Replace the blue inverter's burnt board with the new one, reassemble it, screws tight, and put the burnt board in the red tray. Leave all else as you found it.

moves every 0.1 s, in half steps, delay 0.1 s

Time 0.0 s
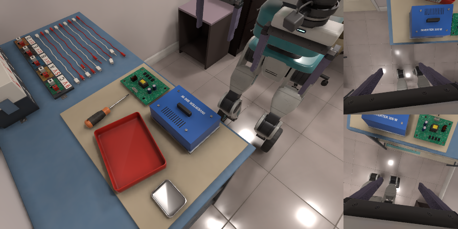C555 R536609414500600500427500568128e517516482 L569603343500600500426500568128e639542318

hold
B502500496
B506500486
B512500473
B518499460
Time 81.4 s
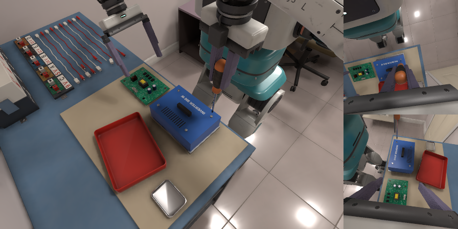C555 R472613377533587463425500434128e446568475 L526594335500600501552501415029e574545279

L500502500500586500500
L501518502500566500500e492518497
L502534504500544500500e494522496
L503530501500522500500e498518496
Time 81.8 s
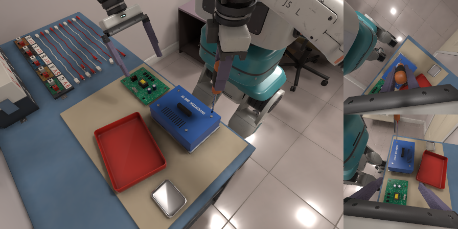C555 R472613377533587463425500434128e446568475 L526596335501600501493501400029e573547279

L502520499500498500500
L500510500500454500500
L501508502500412500500
L500508500502394499500e516478502
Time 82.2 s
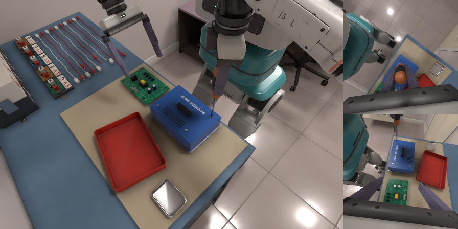C555 R472613377533587463425500434128e446568475 L527600335500600500498500400029e573549278

L500508500502390499500e517474504
L500508500500388500500e515474504
L500506500500390500500e513474505
L500506500500390500500
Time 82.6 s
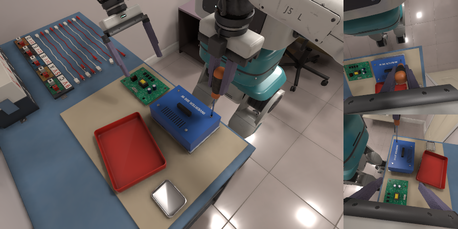C555 R472613377533587463425501434128e446568475 L527600335500600501572501430029e576543279

L500506500500388500500
L500506500500388500500
L500506500500390500500
L499506498500390500500
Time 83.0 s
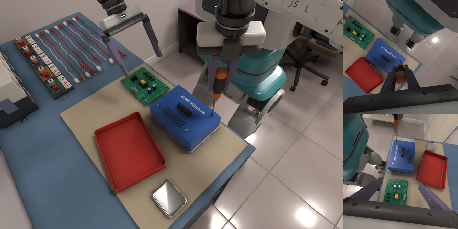C555 R472613377533587463425500434128e446568475 L527600336499600500600501507029e579538281

L499506498500390500500e513472510
L500506500500388500500
L502506499500388500500
L502506499500390500500e510472513
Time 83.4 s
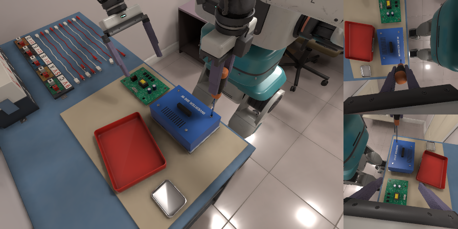C555 R472613377533587463425500434128e446568475 L526600336499600500562501579029e581532283

L502506499500390500500
L500506500500388500500e510468518
L500506500500388500500
L502506499500390500500e510468522
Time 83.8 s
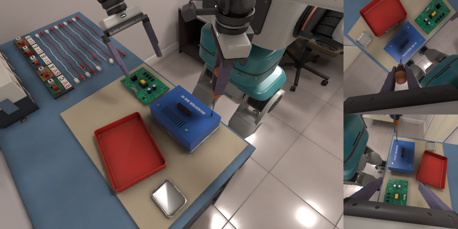C555 R472613377533587463425500434128e446568475 L527600335499600499483501599029e583526286

L502506499502390499500
L502506499502390499500e509466525
L502506499500388500500
L503506501500388500500
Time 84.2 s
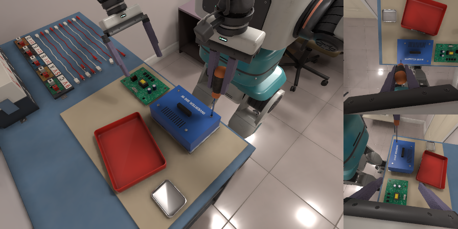C555 R472613376533587463425500434128e446568475 L527600335500600499416500554029e586518291

L500502500500398500500e506468530
L500492500502442499500
L500480500502494499500
L500482500500548500500
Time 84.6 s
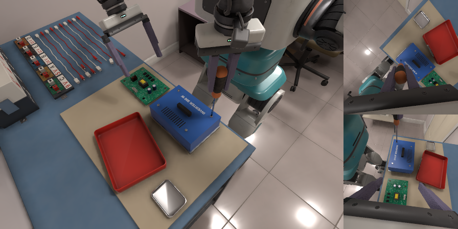C555 R472613377533587463425501434128e446568475 L527599335500600499401500490029e587512297

L500492500500590500500e491524480
L499500498499606498500e490528476
L500500500500608500500
L500500500498608501500
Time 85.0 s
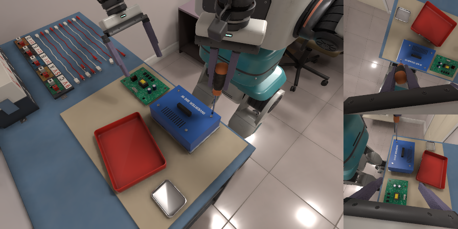C555 R472613377533587463425500434128e446568475 L527597335500600499411501545029e586517292

L500502500498608501500e489530479
L500502500499608498500
L500500500499608498500
L498500501500608500500e490530482
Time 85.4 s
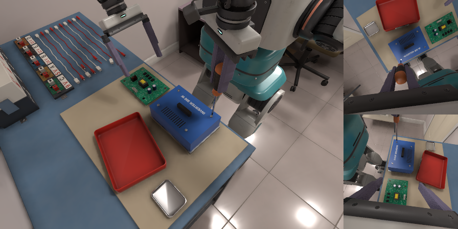C555 R472613377533587463425500434128e446568475 L527597335499600499474501597029e584525287

L500502500500608500500
L500502500500608500500e489528485
L500502500500608500500
L500500500498610501500e492520491
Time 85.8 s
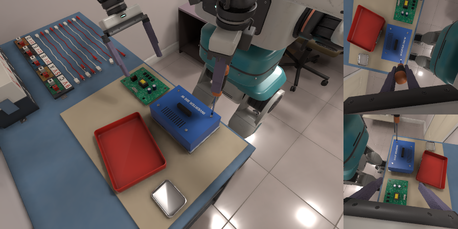C555 R472613376533587463425500434128e446568475 L527598335499600500554501584029e581532283

L501500502498610501500e493516494
L501500502499608498500
L500502500499608498500e485528491
L500502500500608500500
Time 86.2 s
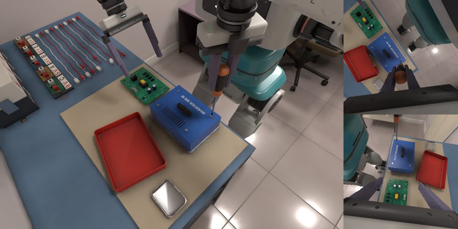C555 R472613377533587463425501434128e446568475 L527598336499600500599501516029e579537281

L500500500500608500500e490526491
L500500500500608500500
L500500500500610500500
L500502500500610500500e487526495
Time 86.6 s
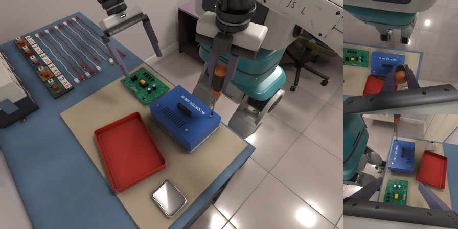C555 R472613377533587463425500434128e446568475 L527598335500600501584501446029e576543279

L500502500500600500500
L500500500500562500500
hold
hold
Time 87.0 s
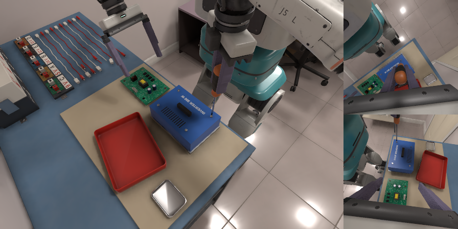C555 R472613377533587463425500434128e446568475 L527598335500600501523501403029e573548279

L500500500500500500500
hold
L500500500500502500500
L503510501500510500500
L503518501
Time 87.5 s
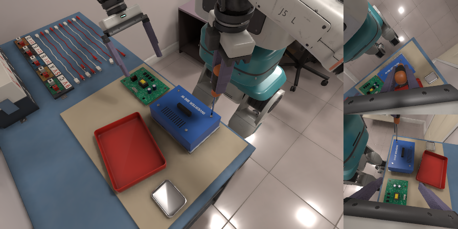C555 R472613377533587463425501434128e446568475 L527598335500600501518501402029e573549279

L500514500500466500500
L500506500500418500500e512482502
L500506500500394500500
L500506500500390500500e515472504
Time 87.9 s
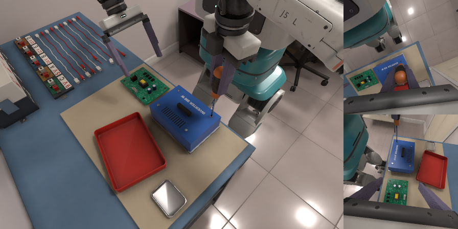C555 R472613377533587463425500434128e446568475 L527600336500600501552501415029e574548279

L499506498500390500500
L499506498500390500500
L499506498500388500500e514472507
L500506500500388500500
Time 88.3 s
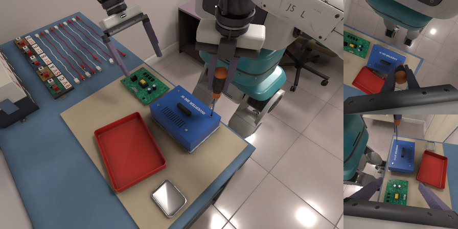C555 R472613377533587463425500434128e446568475 L527600336499600501598501482029e577542280

L502506499500390500500
L502506499500390500500e511470510
L499506498502390499500
L500506500501390497500e507470512
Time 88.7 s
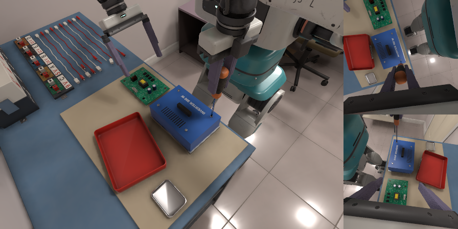C555 R472613377533587463425500434128e446568475 L527600336498600500579501561029e580536282

L500506500499390498500
L502506499500390500500e509468516
L502506499500388500500
L502506499502388499500
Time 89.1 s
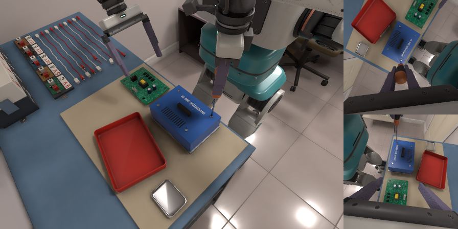C555 R472613377533587463425500434128e446568475 L526600335499600499508501600029e582529285

L502506499502390499500e511470519
L502506499502390499500
L503504501502390499500e509466525
L501504502502390499500
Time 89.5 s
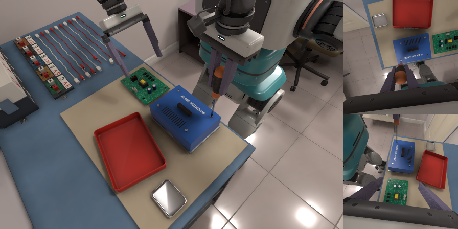C555 R472613377533587463425501434128e446568475 L527600335499600499431500572029e585522289

L501504502502390499500
L501502502502398499500e507470527
L501490502502440499500
L501480502500494500500
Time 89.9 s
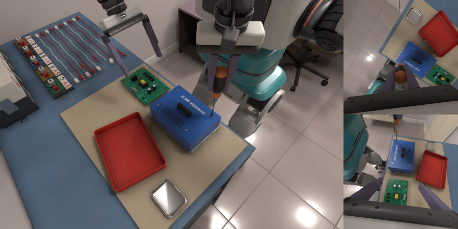C555 R472613377533587463425501434128e446568475 L527600335500600499400500505029e587515294

L500482500500550500500
L500494500500590500500e492526477
L499500498499604498500
L499500498499608498500
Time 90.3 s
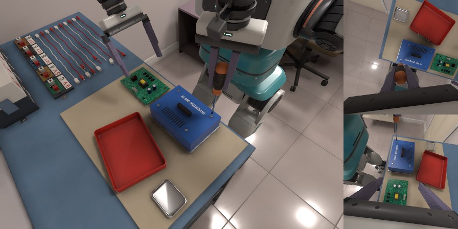C555 R472613377533587463425500434128e446568475 L527597335500600499408500539029e587517292

L500500500500608500500e490532478
L500502500500608500500
L500502500500608500500e488530481
L500502500500608500500
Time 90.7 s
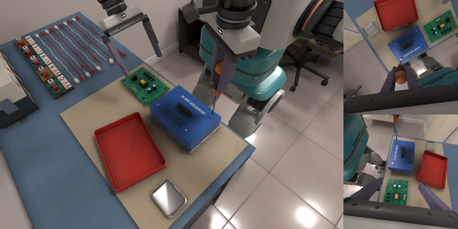C555 R472613377533587463425500434128e446568475 L527597335499600499477501597029e584525287

L500500500500608500500e489528485
L498500501498608501500
L498500501498608501500
L500502500499610498500e488530488
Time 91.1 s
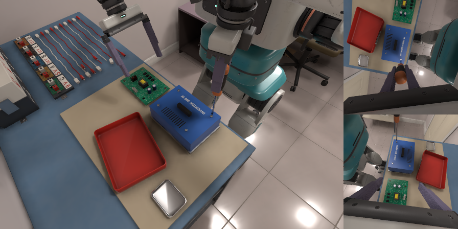C555 R472613377533587463425500434128e446568475 L527597335499600500557501582029e581531283

L500502500499610498500
L501500502500608500500
L500500500500608500500e490524491
L500502500500608500500
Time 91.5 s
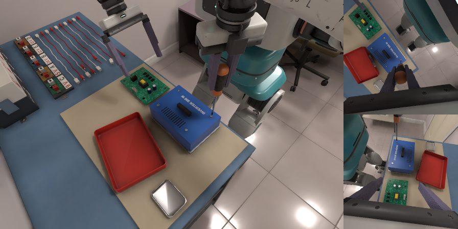C555 R472613377533587463425500434128e446568475 L527598336499600501599501513029e578539281

L501502502500608500500
L500500500498610501500e486528493
L500500500500610500500
L502500499500608500500e486526497
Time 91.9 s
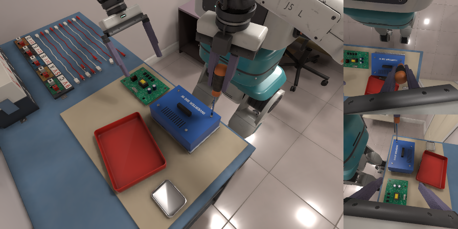C555 R472613376533587463425501434128e446568475 L527598335500600501575501434029e575545279

L500502500500608500500e493512499
L500502500500602500500e499496503
L500500500500562500500
L500498500500520500500
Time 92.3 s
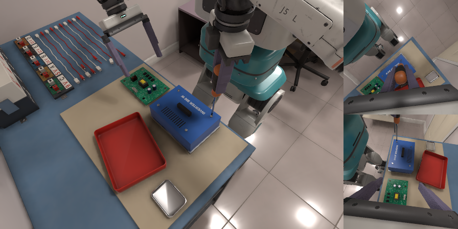C555 R472613377533587463425501434128e446568475 L527598335501600501509501400029e573547279

hold
hold
L500510500500510500500
L500520500
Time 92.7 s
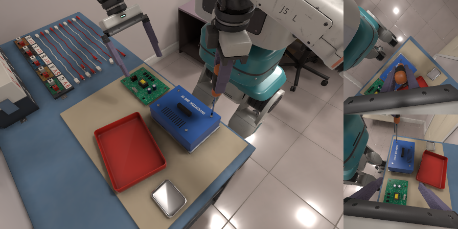C555 R472613377533587463425500434128e446568475 L527598335501600501505501400029e573548279

L500514500500466500500
L500506500500416500500
L500506500500394500500e516476502
L500506500500390500500
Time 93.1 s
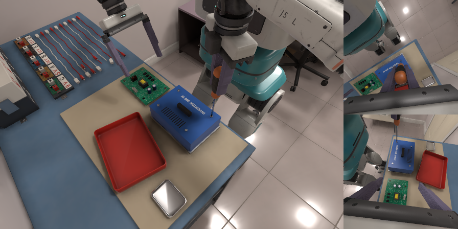C555 R472613377533587463425500434128e446568475 L527600336500600501541501409029e574548279

L500506500500390500500
L500506500500390500500e516470506
L500506500500390500500
L502506499500390500500
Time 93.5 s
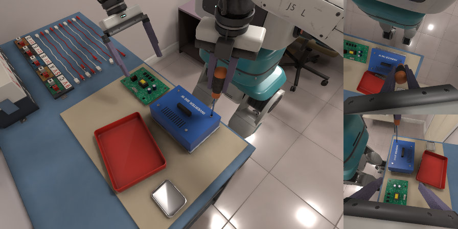C555 R472613377533587463425500434128e446568475 L527600336499600501591501459029e577541280

L502506499500390500500e513472510
L501506497500388500500
L500506500500388500500
L500506500499390498500e506470513
